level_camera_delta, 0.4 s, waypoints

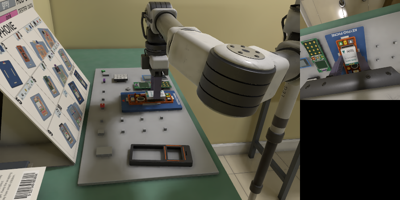R 26 333 677, 0 100 0, 14 0 -99, 41. Camera 381, 1 47 88, 100 -3 0

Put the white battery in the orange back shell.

R502502503500501500497
